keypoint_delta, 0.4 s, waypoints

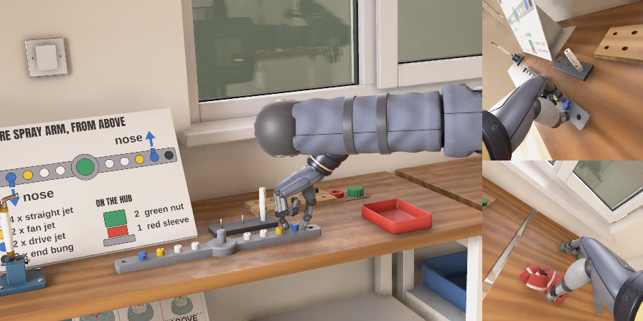R 660 262 1505, 0 100 0, -18 0 98, 96, tips 15 -12 123, 21 106 124, 4 106 125, -13 107 122, -28 104 102. L 86 483 1351, 0 100 0, 99 0 -13, 10, tips 15 -29 124, 15 -65 125, 6 -43 74, -10 -40 66, -21 -39 59. Base. Camera 1314, -1 24 97, 100 6 0

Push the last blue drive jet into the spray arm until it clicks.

R500500500 L500500502491499499507499497t500495500i500506500m500500500r500500500l500500500 B500500500
